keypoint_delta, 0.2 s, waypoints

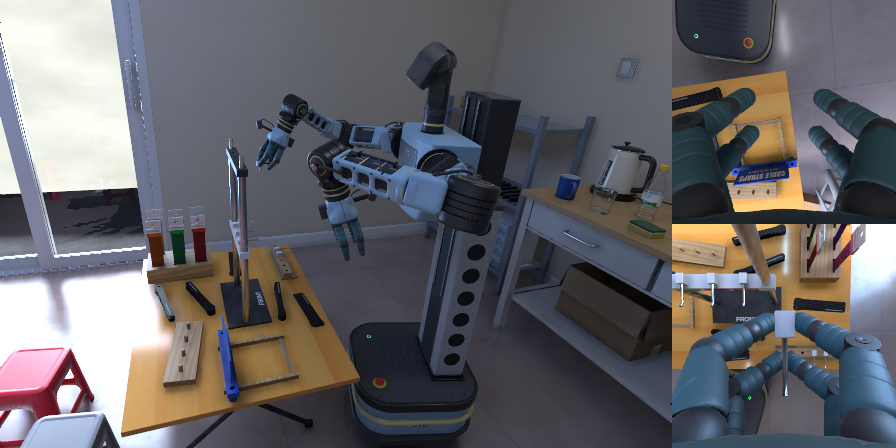R -221 389 1354, -44 88 -17, -35 0 94, 9, tips 19 -12 130, 19 13 130, -19 5 127, -19 -5 127. L 63 433 853, 30 95 6, 19 0 -98, 46, tips 19 31 131, 19 -31 131, -19 -31 131, -19 31 131. Base. Camera 1303, 3 40 91, 100 -6 0

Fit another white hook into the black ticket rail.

R491444452494499509501499491t500508498i500484493m500493497r500507497 L500500500501500496499500504t500500500i500500500m500499500r500500500 B500500500
